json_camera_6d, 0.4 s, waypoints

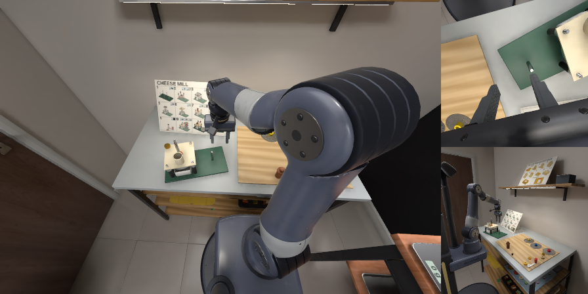R -3 -29 618, -1 61 79, -100 0 -1, 50. Base. Camera 680, 0 -62 -78
{"arm": {"position": [-0.003, -0.029, 0.618], "rotation": [0.009, 0.789, -0.614, -1.000, 0.001, -0.012], "gripper": 0.050}, "base": [0.000, 0.000, 0.000]}

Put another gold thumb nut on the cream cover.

{"arm": {"position": [0.135, 0.012, 0.631], "rotation": [0.401, 0.725, -0.560, -0.916, 0.316, -0.247], "gripper": 0.059}, "base": [0.000, 0.000, 0.000]}
